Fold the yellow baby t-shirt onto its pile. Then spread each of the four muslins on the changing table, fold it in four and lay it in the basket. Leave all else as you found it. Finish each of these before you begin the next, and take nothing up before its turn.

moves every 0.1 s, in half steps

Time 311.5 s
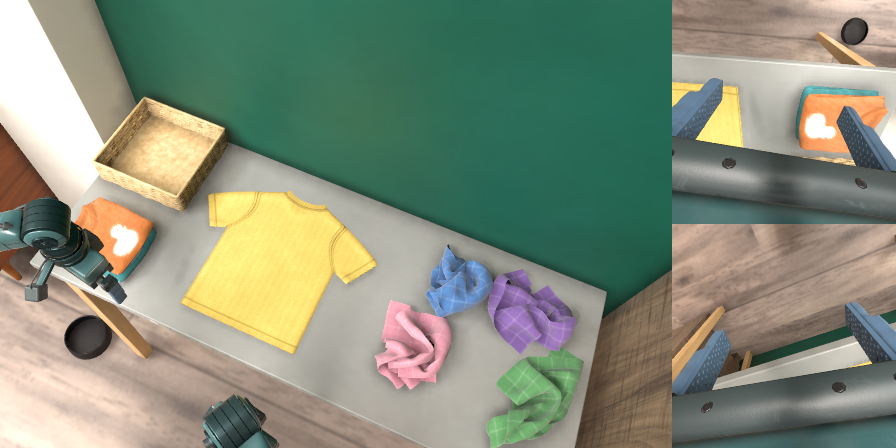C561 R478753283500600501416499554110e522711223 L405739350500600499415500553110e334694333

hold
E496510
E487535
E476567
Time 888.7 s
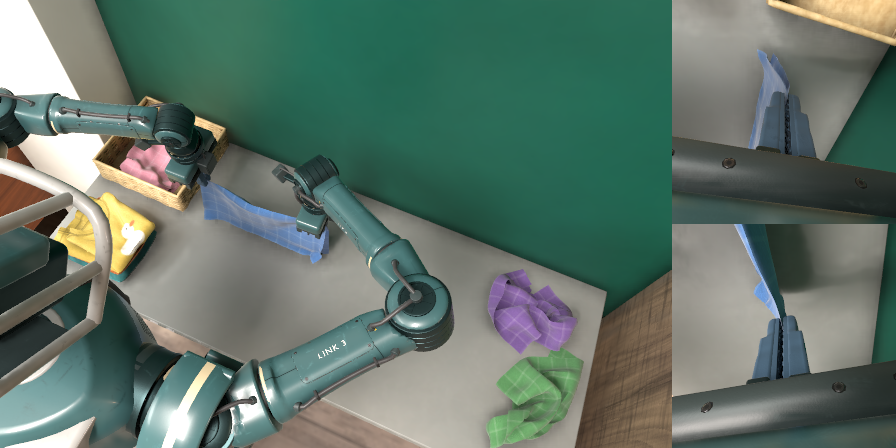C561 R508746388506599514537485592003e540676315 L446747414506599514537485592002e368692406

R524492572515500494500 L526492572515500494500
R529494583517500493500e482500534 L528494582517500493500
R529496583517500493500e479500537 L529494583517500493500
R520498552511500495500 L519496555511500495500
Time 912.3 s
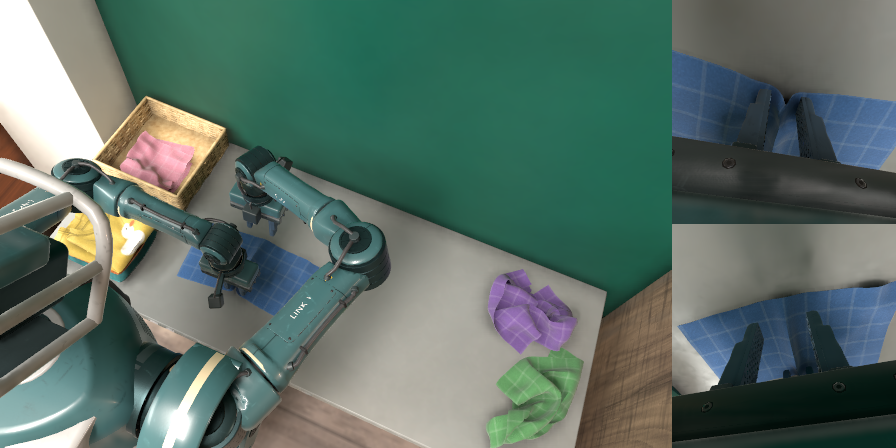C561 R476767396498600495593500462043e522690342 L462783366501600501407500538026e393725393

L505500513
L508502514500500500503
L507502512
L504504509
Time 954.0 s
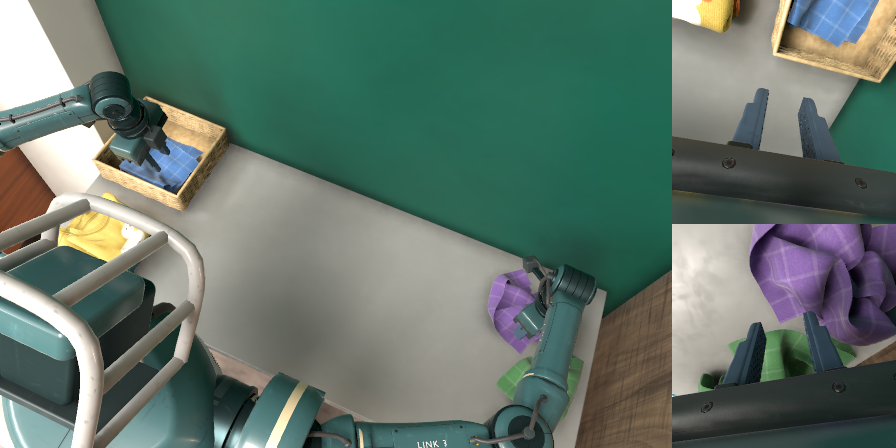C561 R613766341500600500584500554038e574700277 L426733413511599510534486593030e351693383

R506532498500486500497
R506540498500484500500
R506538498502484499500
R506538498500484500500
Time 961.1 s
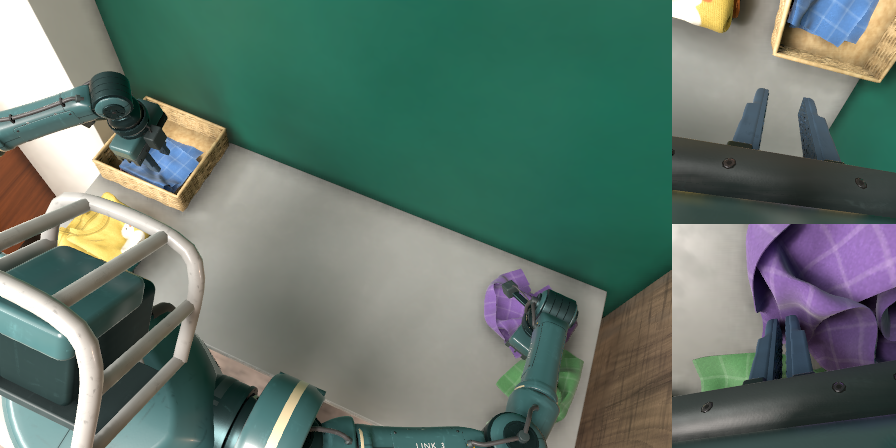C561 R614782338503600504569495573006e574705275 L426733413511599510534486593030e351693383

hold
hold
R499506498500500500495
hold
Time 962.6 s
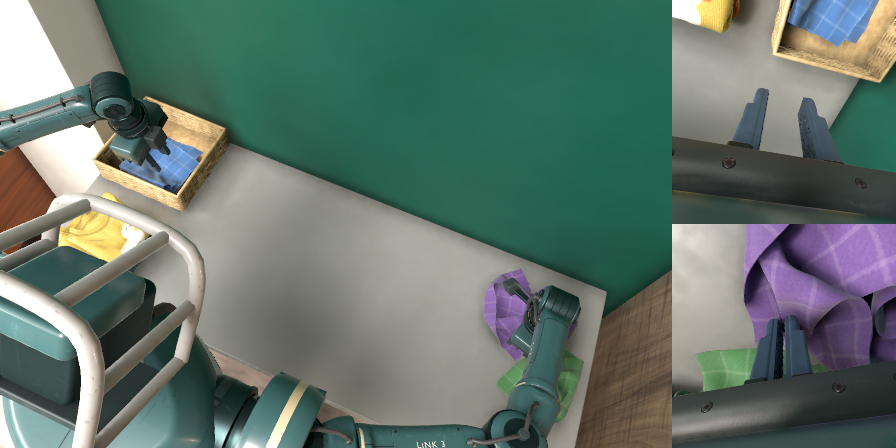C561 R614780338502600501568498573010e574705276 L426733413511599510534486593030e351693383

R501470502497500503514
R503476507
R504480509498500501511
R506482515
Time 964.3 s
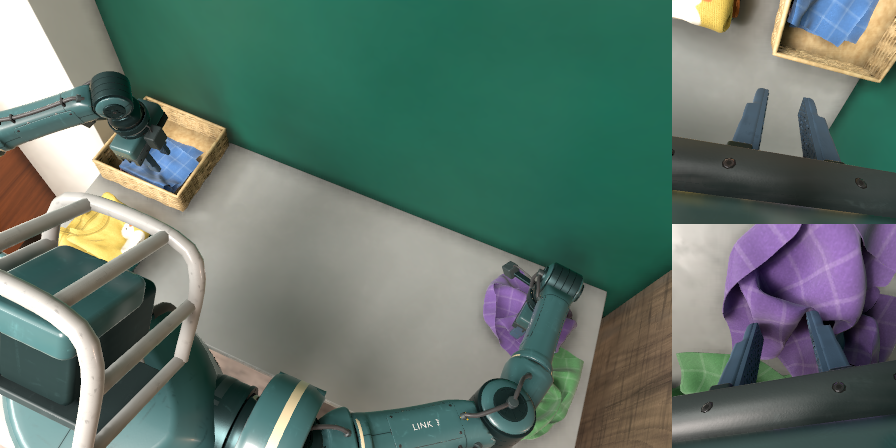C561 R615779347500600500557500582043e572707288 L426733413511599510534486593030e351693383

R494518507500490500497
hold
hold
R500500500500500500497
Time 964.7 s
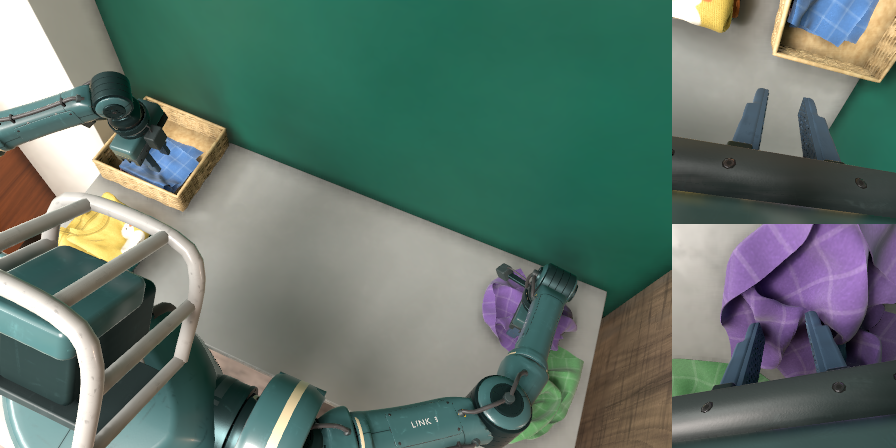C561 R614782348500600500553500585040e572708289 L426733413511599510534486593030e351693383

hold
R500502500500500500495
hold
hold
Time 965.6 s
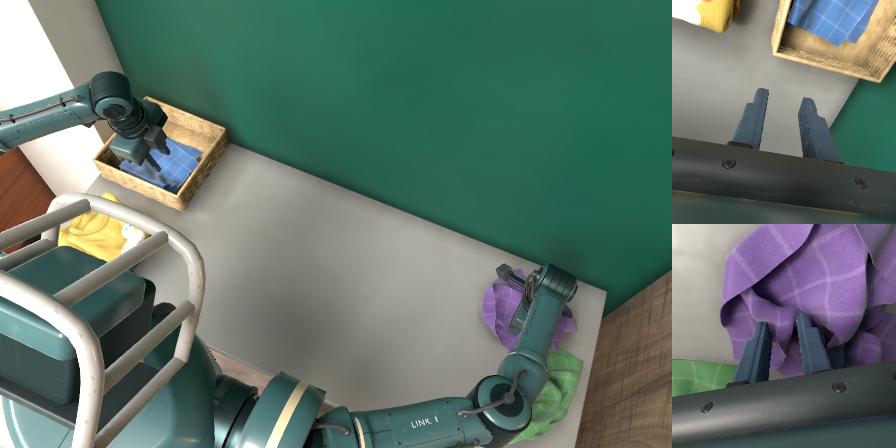C561 R614782348500600500553500585025e572708289 L426733413511599510534486593030e351693383

R499502498500500500492
hold
hold
hold
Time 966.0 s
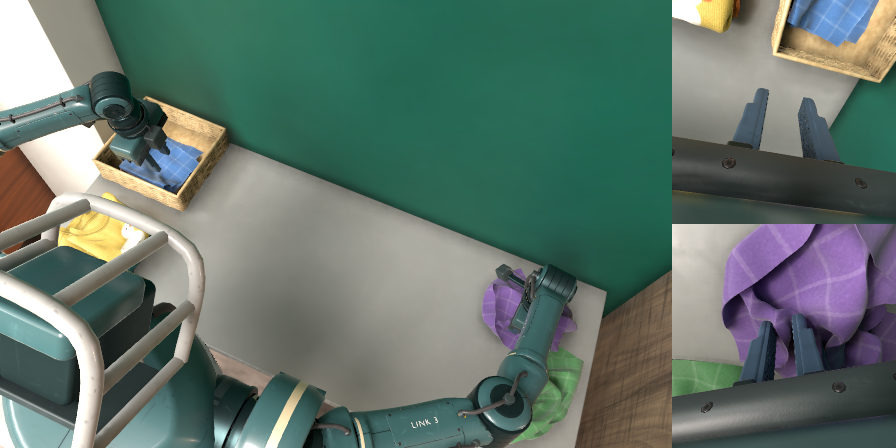C561 R614782348500600500553500585018e572708289 L426733413511599510534486593030e351693383

R500500500500500500493
hold
R501502497
R501504497500500500496
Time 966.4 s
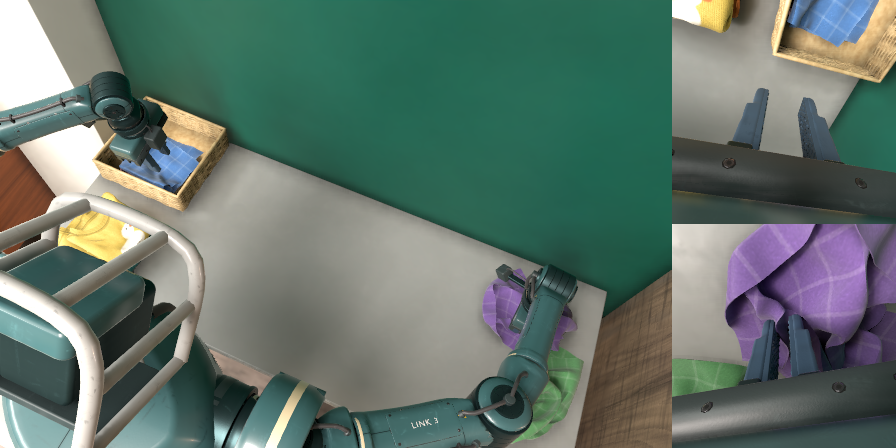C561 R614782348500600500553500585010e572708289 L426733413511599510534486593030e351693383

R499504498500500500496
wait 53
R499504498
hold
hold
hold
hold
hold
hold
hold
hold
hold
hold
hold
hold
hold
hold
hold
hold
hold
hold
hold
hold
hold
hold
hold
hold
hold
hold
hold
hold
hold
hold
hold
hold
hold
hold
hold
hold
hold
hold
hold
hold
hold
hold
hold
hold
hold
hold
hold
hold
hold
hold
hold
hold
R500500500
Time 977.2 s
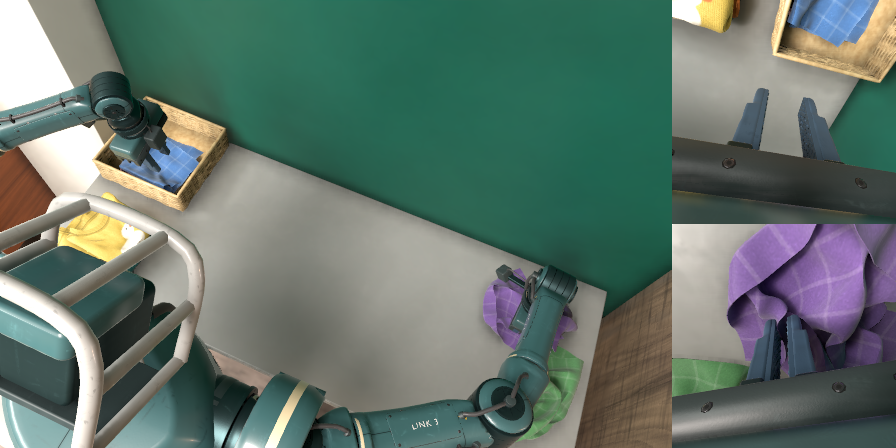C561 R614781348500600500553500585009e572708288 L426733413511599510534486593030e351693383

R498496501
R498490501
R496482502
R495474504502500499495
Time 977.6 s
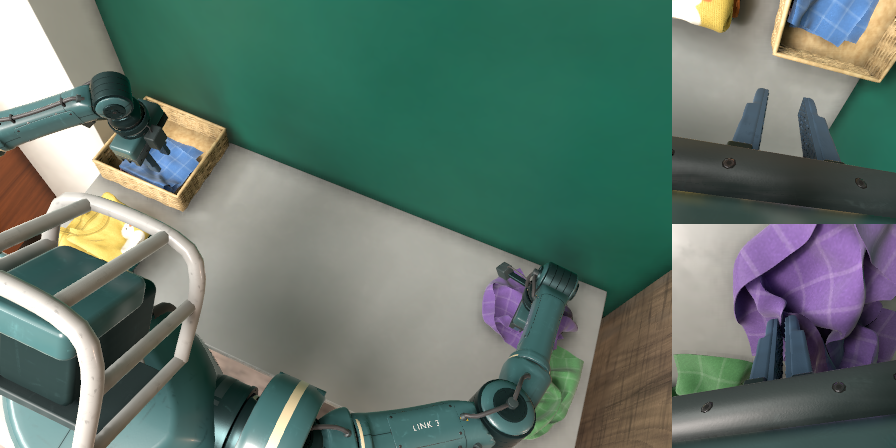C561 R613778348500600500553500585005e572707287 L426733413511599510534486593030e351693383

R496466506
R494456507502500499500
R491448510504500498500e507470486
R491440510506500498500e507470482
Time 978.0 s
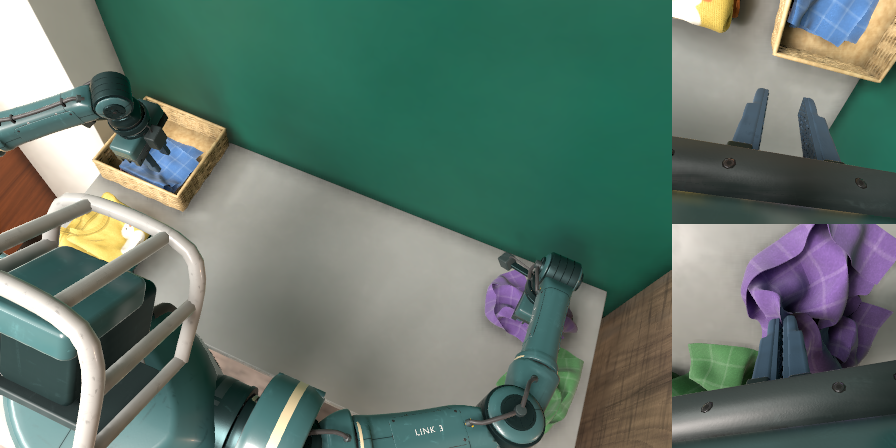C561 R612768350502600503553497585002e573702285 L426733413511599510534486593030e351693383

R489438509506500499500
R494458507
R497486503
hold
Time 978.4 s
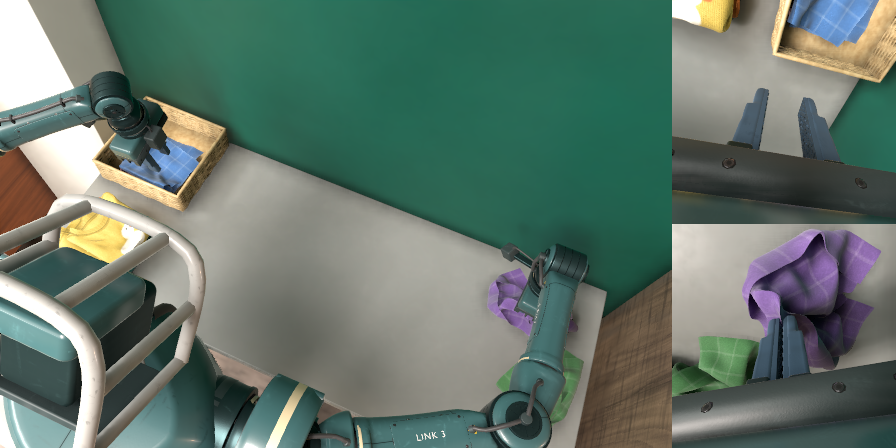C561 R611761351502600505553495585002e574699282 L426733413511599510534486593030e351694383

hold
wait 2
R500494500 L502500499
R492462506502500499500 L510498493500498496500
R483428511506502498500 L519496488501494491500
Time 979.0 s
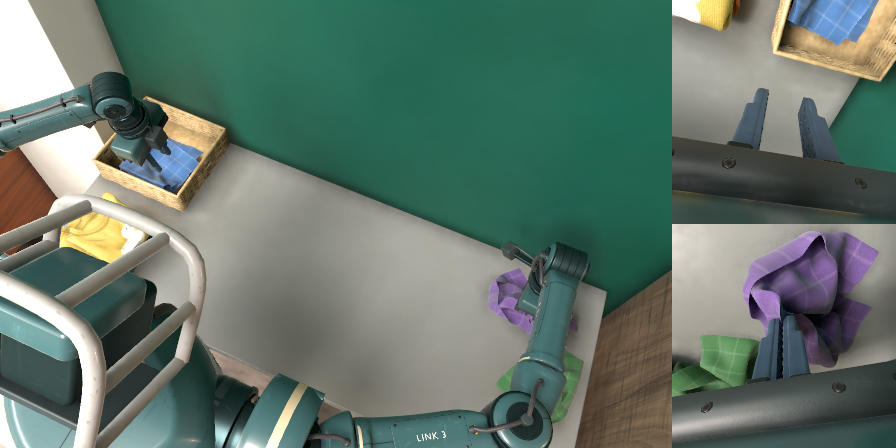C561 R610758351502600505553494585002e574698282 L427733413513599511534486593030e351694383

R478414514 L522494486499494487500
R474412515504500498500 L524494485499494487500
R472416516504500498500 L525496487499494487500
R469422515504500498500 L526496485498494486500
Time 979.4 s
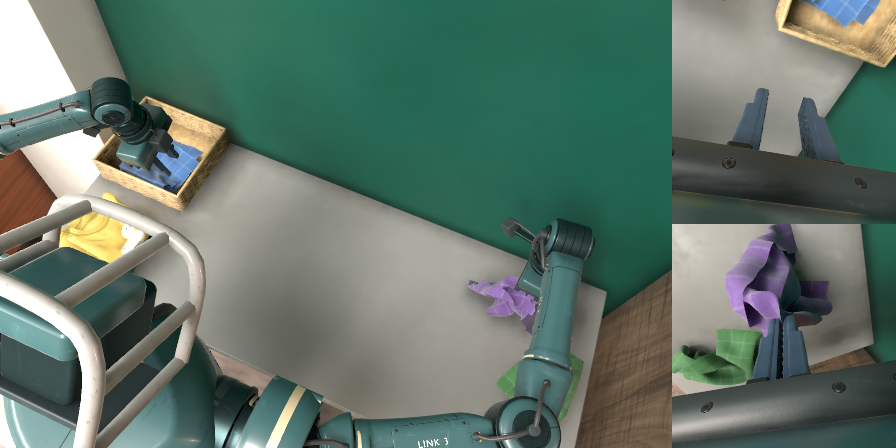C561 R604739354504600509553490584002e575693280 L432732410521597511528483595030e351694383

R466426517504500498500 L526496485498492486500
R464428517504500498500 L526496485498492486500
R462432518504500498500 L528494484498492486500
R459436517504500498500 L527494482497494484500e497498497
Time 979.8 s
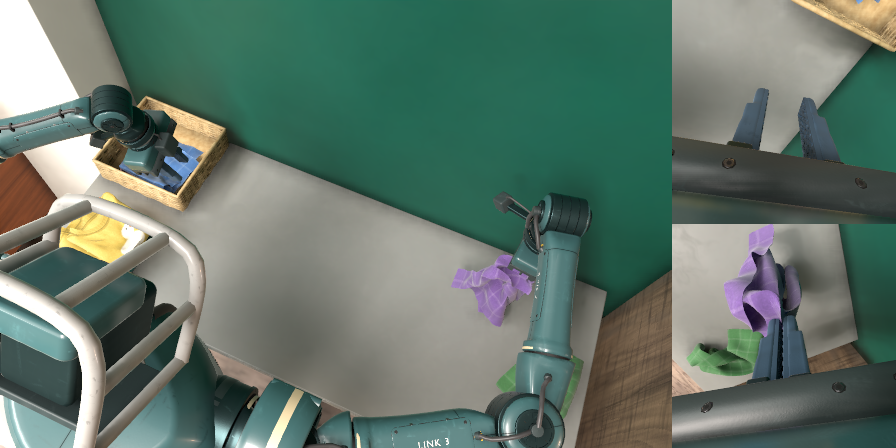C561 R597723358505599512553487584002e574689282 L438730407530595512520482596030e350696383

R458440518504500500500 L529496481497494484500
R452442520504500500500 L531498480497492482500
R447442523504500500500 L533496480496492480500
R442442522504500500500 L533494480493492479500
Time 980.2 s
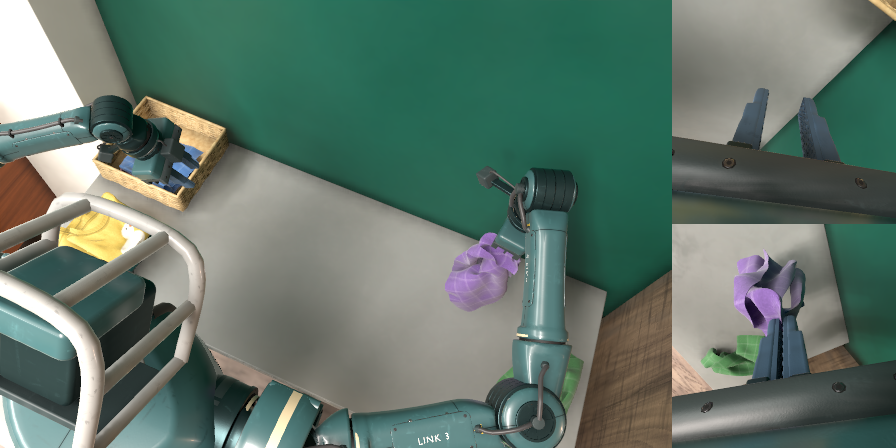C561 R586710362506599515553484583002e574685285 L444730402542590512512482598030e350696382

R436444523505498502500 L536496476492490477500
R434446524505500502500 L536496476492490477500
R433452526505500502500 L533496475493492479500
R431454527505500502500 L533496475493494479500
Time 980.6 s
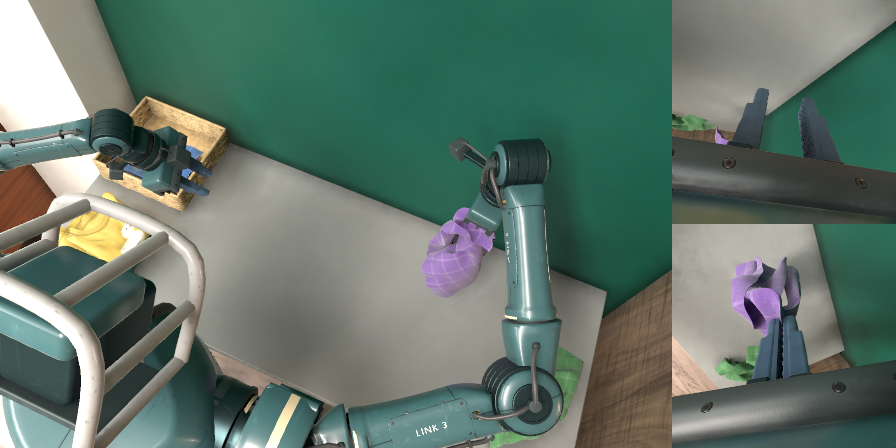C561 R572699367504598519553482583002e572680291 L452729397556582510502486599030e349699382

R434458524505500502500e489472524 L534496477493494479500
R436462523505500502500e487462516 L532496478492492482500
R440470521505500502500 L531496480493492483500
R444476522505498502500 L529496481494494485500
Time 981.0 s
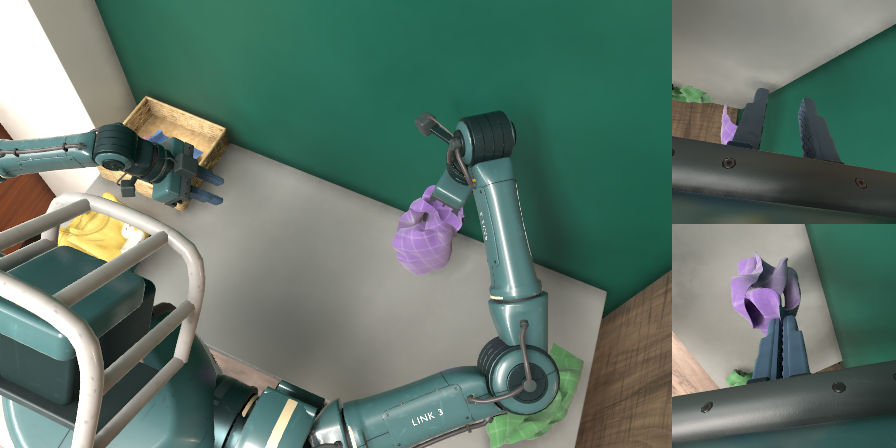C561 R558690372503597522553479582002e569674296 L459728392566574510495491599030e350701382

R450482519503498503500 L525498483495496487500
R451484518503500503500 L523498484495496489500
R453486518 L522496484495496489500
R455488517504500500500 L522496484495496489500
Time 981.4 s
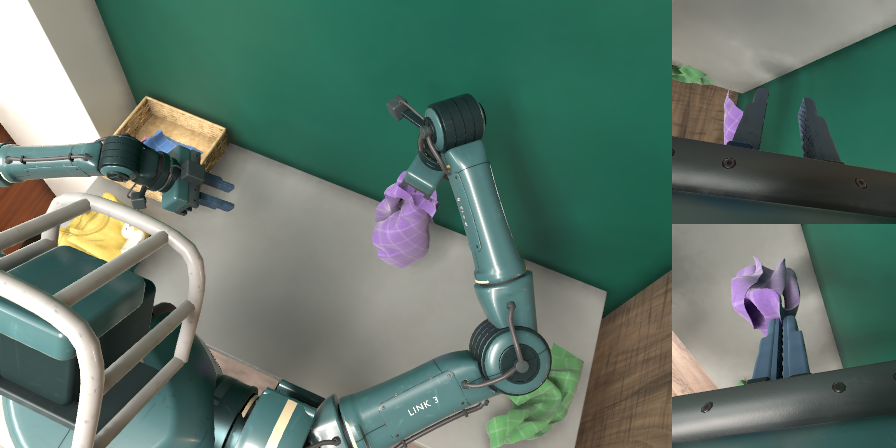C561 R547687376502597524553478582002e567671301 L464727389572569509491495600030e352704383

R457490516 L521498487496496491500
R458490514503500501500 L521498487499496492500e507500506
R461490515503500503500 L519498488497496493500e509502505
R462492514 L517496489497498493500
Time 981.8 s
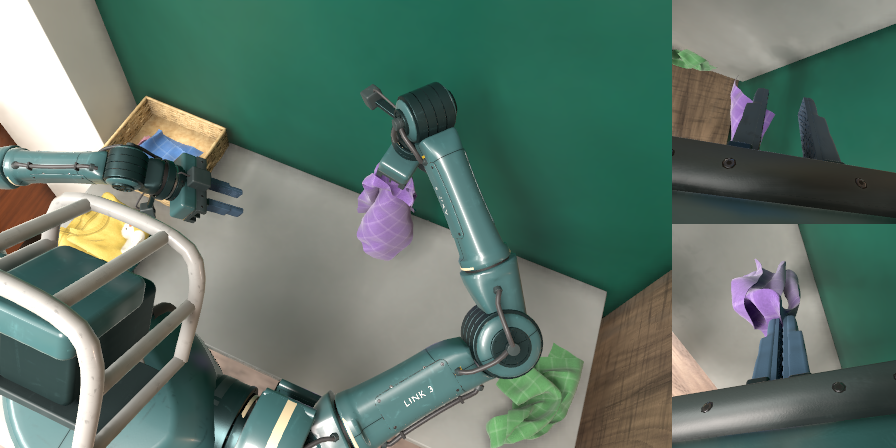C561 R538685379501596527553477581002e564670305 L469727386576564510488498599030e354705384

R464496513 L515498489498498494500
R466498512503500501500 L513500490498498496500
R480498509 L508500494499498498500
hold
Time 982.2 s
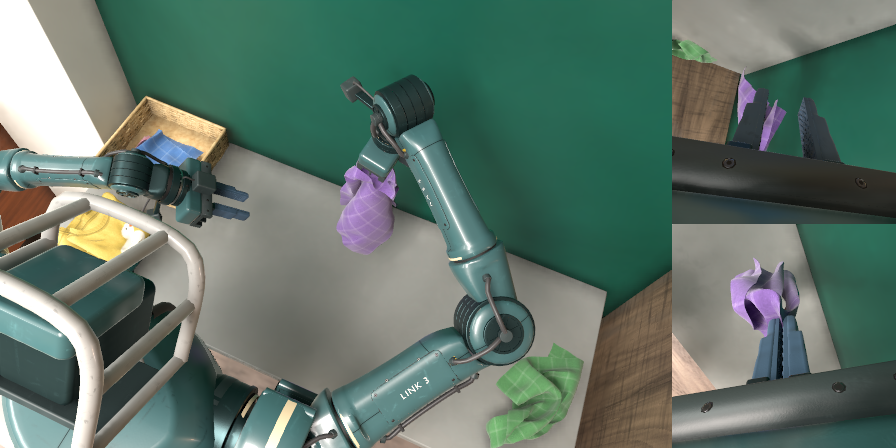C561 R531684382500596528554476581002e562668309 L472727384578562511486500599030e356706385

hold
L500500500
hold
B500502500
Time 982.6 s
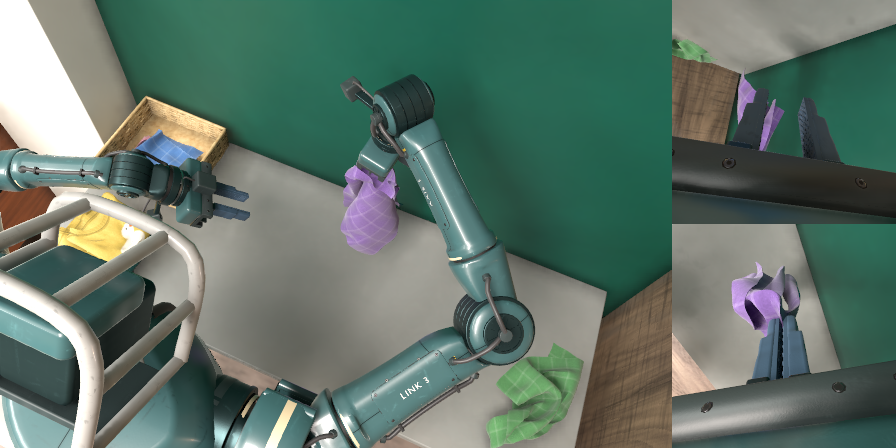C561 R531684382500596528554476581002e562669309 L472727384578562511486500599030e356706385

B500507500
B500514500
B500522500
B500528500
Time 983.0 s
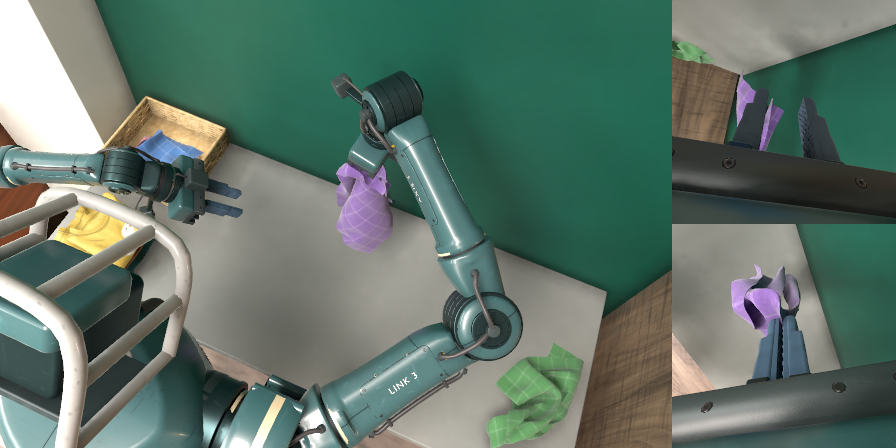C561 R526684384500596528554476581002e557669311 L467727386578562511486500599030e351706387

R497498499499500498500 B500531500
B499532500
R500500500 B499531500
B500529501
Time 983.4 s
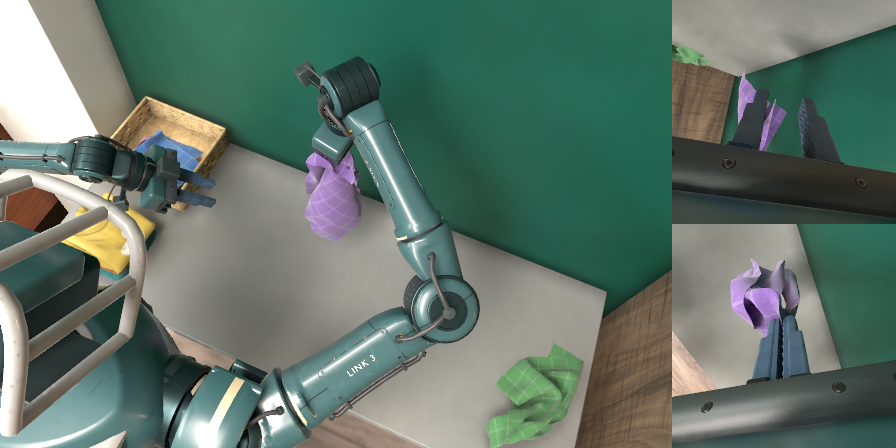C561 R513684389501596528553476581002e544668316 L454726391578562511486500599030e338706392

B500524501
B500518500
B500511500
hold
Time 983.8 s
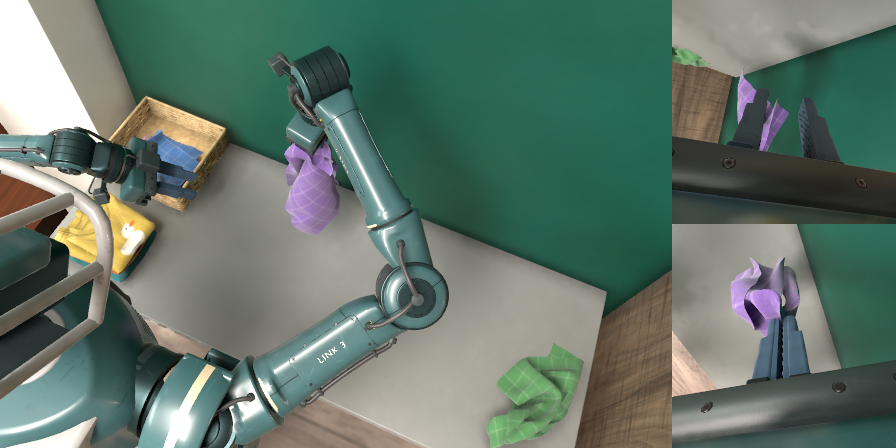C561 R505684392501596528553476581002e536668320 L446726395578562511486500599030e330706395

hold
hold
hold
hold
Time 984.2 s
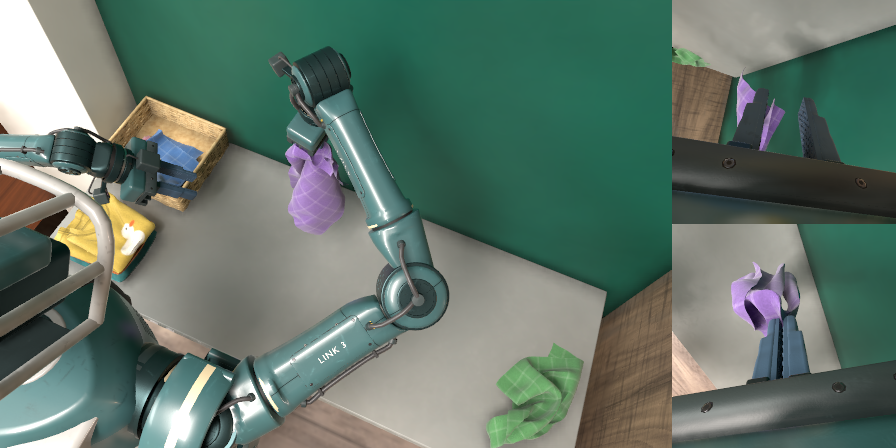C561 R506684392501596528553476581002e536668320 L446727395578562511486500599030e330706395

hold
hold
hold
hold
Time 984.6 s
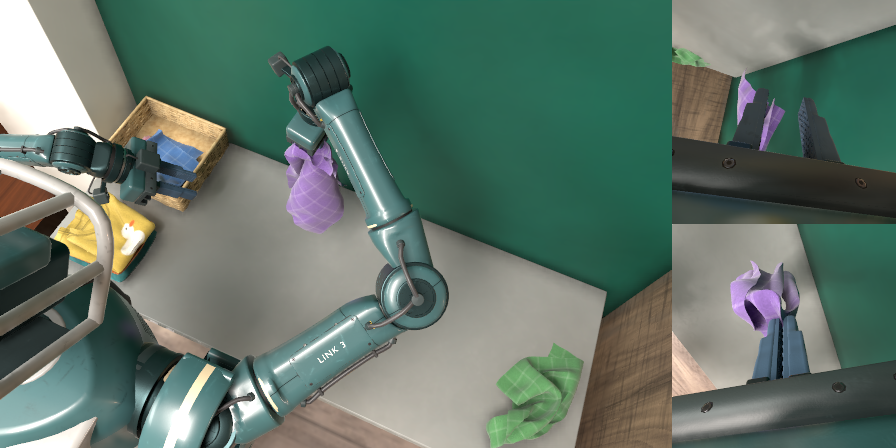C561 R506684392501596528553476581002e536668320 L446727395578562511486500599030e330706395

hold
hold
hold
hold
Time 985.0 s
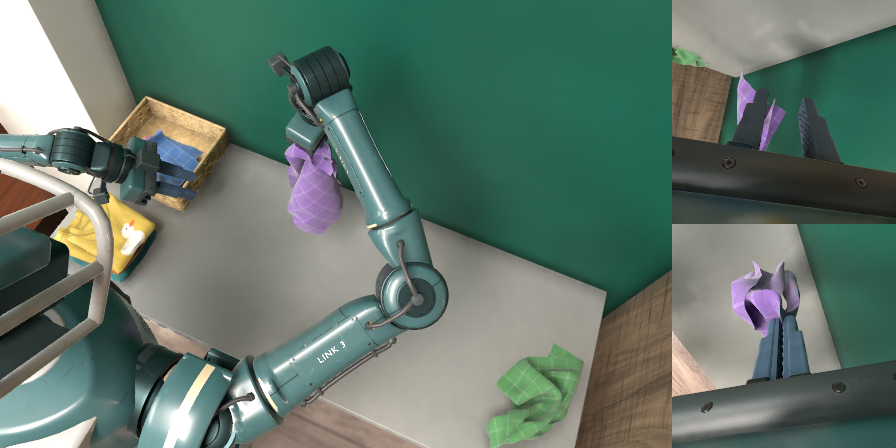C561 R505684392501596528553476581002e536668320 L446726395578562511486500599030e330706395

hold
hold
hold
hold
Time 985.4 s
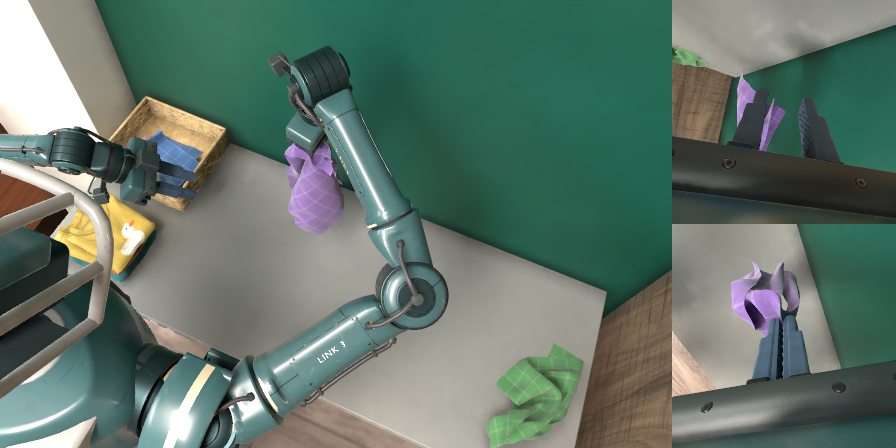C561 R505684392501596528553476581002e536668320 L446726395578562511486500599030e330706395

hold
hold
hold
hold
hold
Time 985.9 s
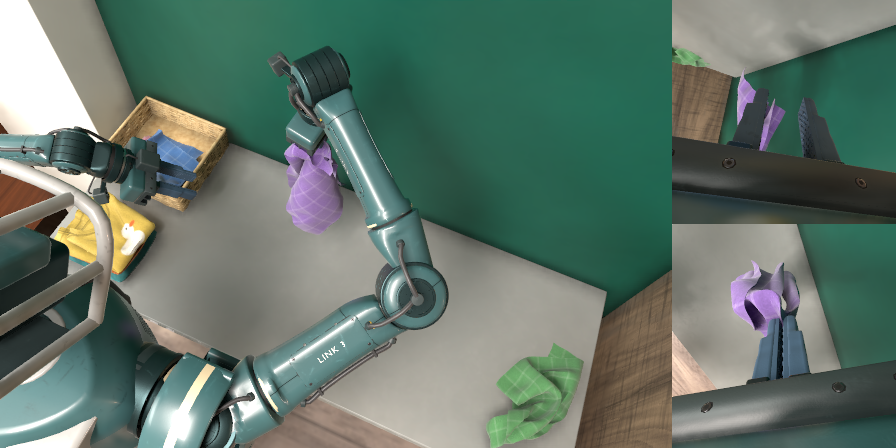C561 R505684392501596528553476581002e536668320 L446727395578562511486500599030e330706395

hold
hold
hold
hold
